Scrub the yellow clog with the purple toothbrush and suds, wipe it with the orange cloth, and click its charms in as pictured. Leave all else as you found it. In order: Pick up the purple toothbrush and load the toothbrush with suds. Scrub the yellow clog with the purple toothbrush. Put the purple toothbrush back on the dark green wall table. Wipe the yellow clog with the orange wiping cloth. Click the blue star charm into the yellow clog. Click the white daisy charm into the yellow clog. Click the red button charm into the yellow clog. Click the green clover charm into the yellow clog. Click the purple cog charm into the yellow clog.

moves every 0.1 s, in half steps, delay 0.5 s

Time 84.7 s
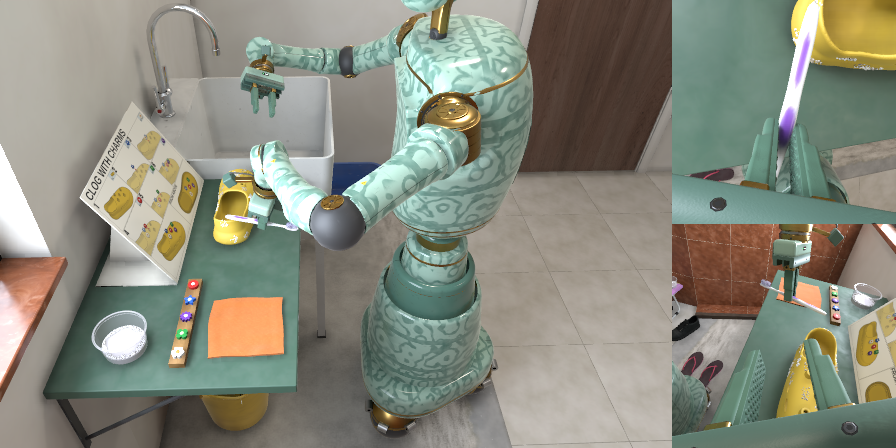C540 R452676572510538408410463475035e509674650 L457713495482597517521486597011e502646423

R486516551526540478500 L500538500
R488516549524536478500 L502518502
R491512539517528483500
R494508526511520489500
R497504512506510494500
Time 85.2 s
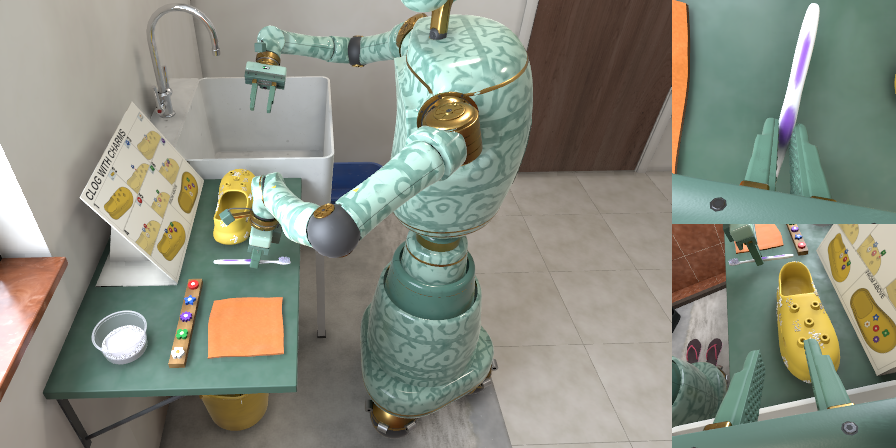C540 R447682586489560420401487504035e516669659 L452732484477597497498502600011e500653427

hold
hold
hold
L500500498500500500515
hold
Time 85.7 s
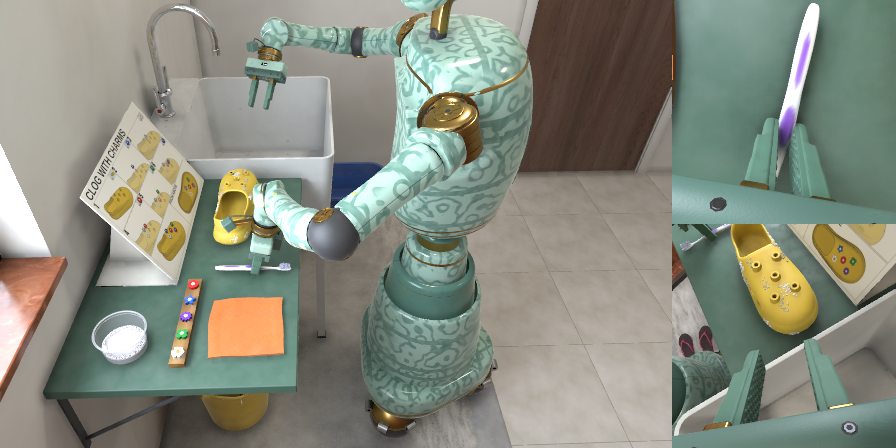C540 R444685596480574435404500529035e518663663 L452736484476597498498502600011e500656428

hold
hold
hold
hold
L502486500
L502472500500500500503
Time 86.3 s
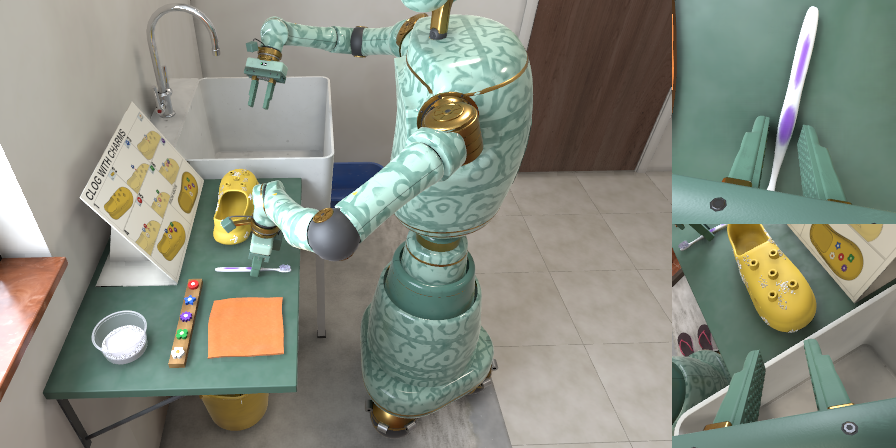C540 R444685596480574436404500530035e518663663 L452736484476597498498502600026e500656428

L501452492500498502500
L502438476498494506509
L505448442497486514500
L509468410498480522509
L511478393498476528500
L511480389496474528510
L511482389496474528500
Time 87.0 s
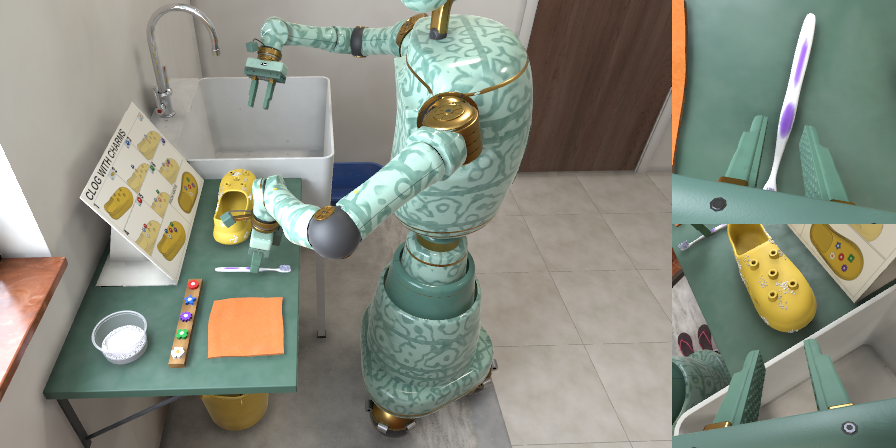C540 R444685596480574436404500530035e518663663 L452731483476597497498502600029e501653426

L510484396496476526503
L508486420496482520500
L506490446497488514500
L502494474497494508500
hold
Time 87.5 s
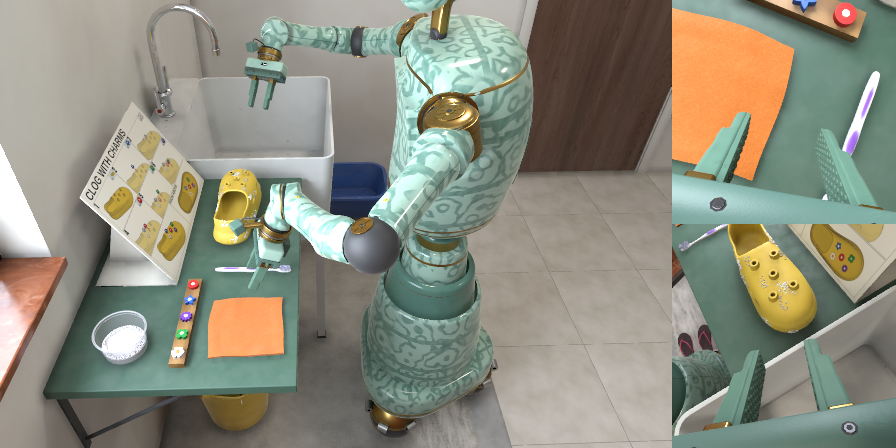C540 R444685596480574436404500530035e518663663 L454721460458590489479502598057e518648411

hold
L502500500
L500502500
L496512498
L488528497
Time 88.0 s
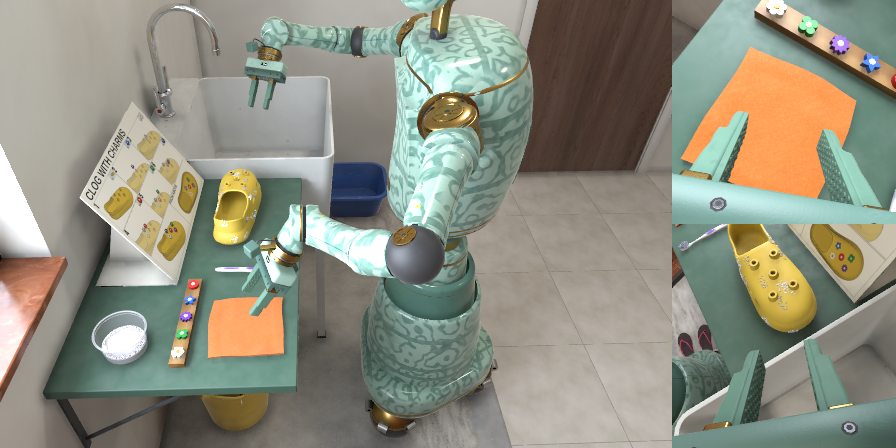C540 R444685596480574436404500530035e518663663 L456718442446582480465500594060e532646405

L478552494
L471566492e465520517
L479560492
L488544495
L500528498
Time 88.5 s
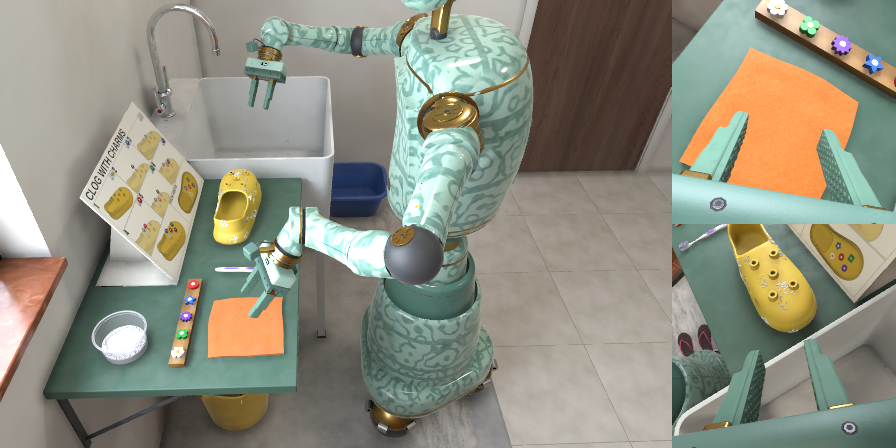C540 R444685596480574436404500530035e518663663 L455720441446582479465500594060e532646405

L500514500
hold
L502506500
L502506500502500500490
L502506500502500498490
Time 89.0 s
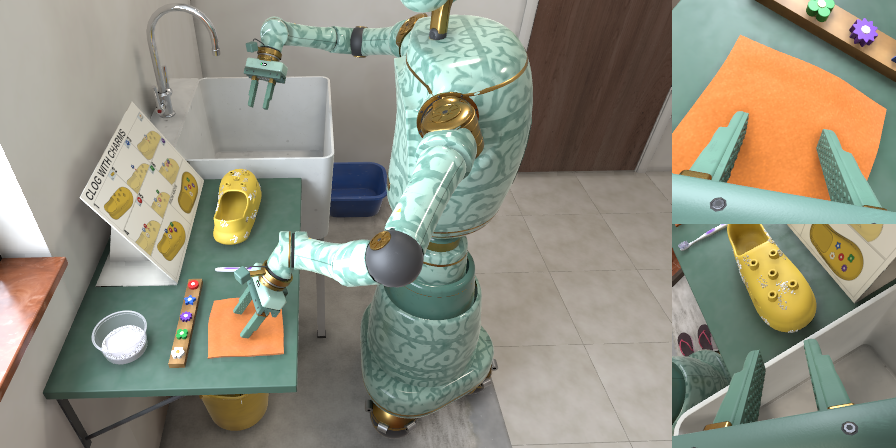C540 R444685596480574436404500530035e518663663 L450734440446582479465501594060e525652408

L502506500500500498490
L500506502500500498490
L500506502502500500496
hold
hold
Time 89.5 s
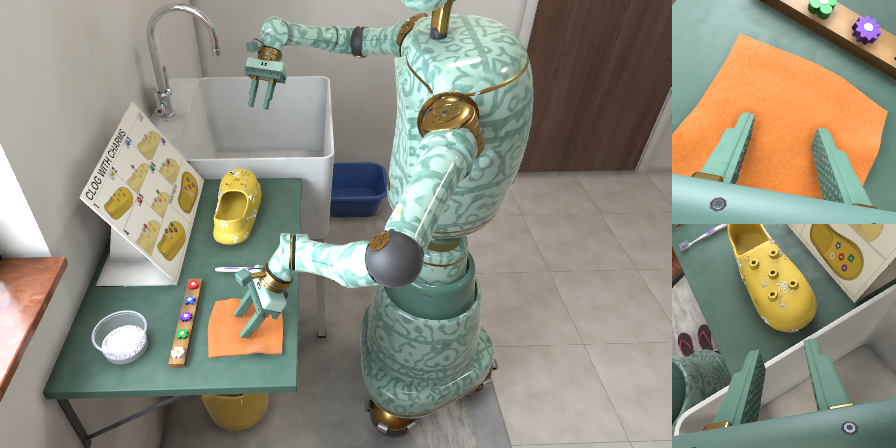C540 R444685596480574436404500530035e518663663 L450735440446581479465500594050e525652409

L502506500500500498500
L502504500500500498490
L502504500500500498490
L502504500500500498490
hold
L502504500502500500497
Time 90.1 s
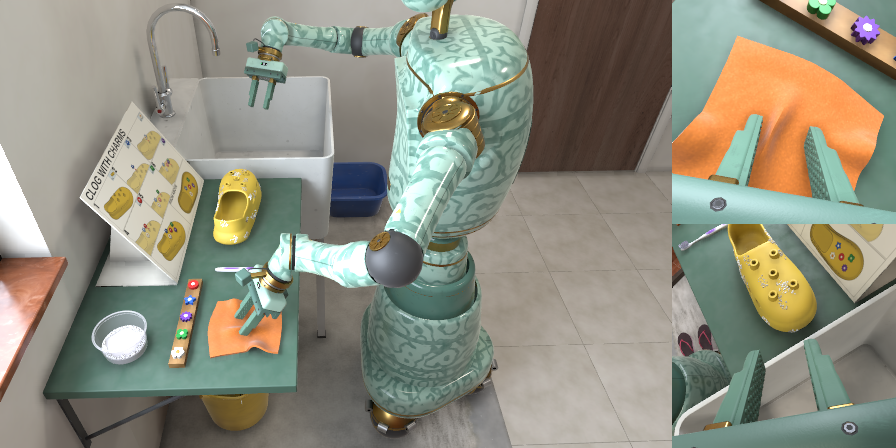C540 R445685596480574436404500530035e518663663 L450735440446581479465500594037e525652409

hold
L502504500500500498492
L502502500500500498492
hold
hold
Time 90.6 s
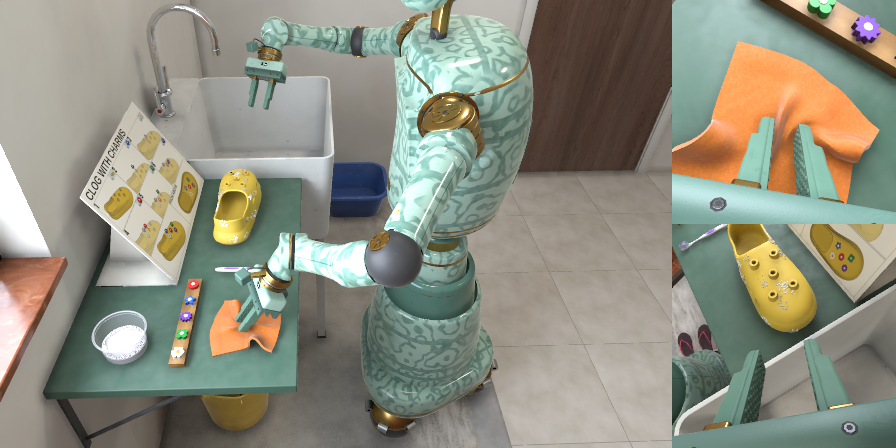C540 R444685596480574436404500530035e518663663 L450735440446582479465501594016e525652409

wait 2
L500486500
L502464500
L500430498
L502406500
L502394504
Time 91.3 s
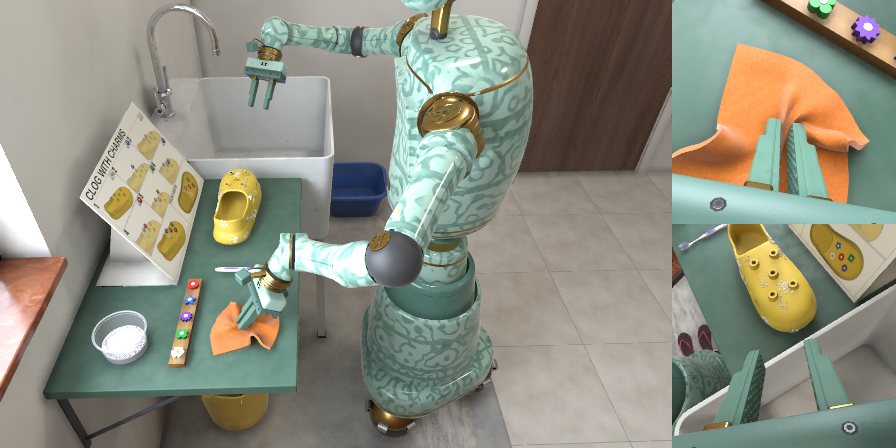C540 R444685596480574436404500530035e518663663 L450735440446582480465500594008e525652409

L499394510500502500500
L495404534500508500500
L491418559500516500500
L485444585498522500500
L484470601498524500500e438494527
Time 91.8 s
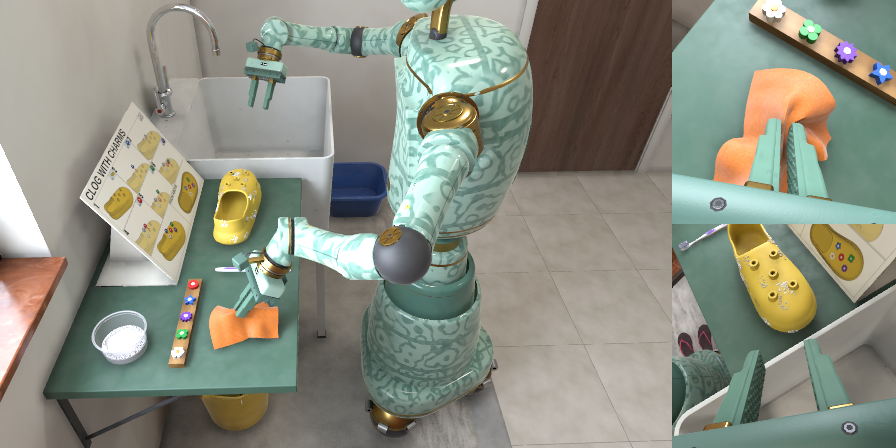C540 R444685596480574436404500530035e518663663 L450722440446582480465500594007e528647406

L483486607500526500500e433494533
L485490609500528500500e433500539
L485494611500528500500
R500500498500500500507 L485494611502528500500
R497506490500498500500 L485494609502528500500
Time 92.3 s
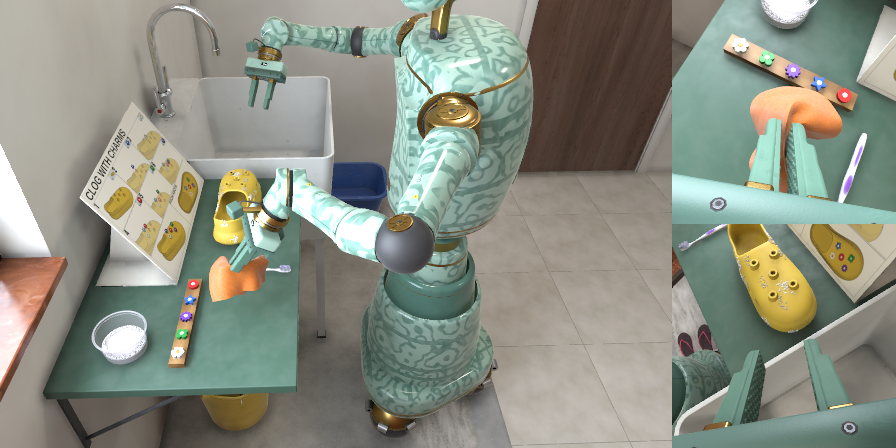C540 R444685596480574436404500530035e518663663 L448699452444582485475500597007e526641406

R494514477502496500515 L485494609500528500500
R487526459504492500500 L485494611500528500500
R481536442504488498516 L487494611502528500500
R477542434506486498500 L487494609502528500500
R477542432506486500516 L487496607500528500500
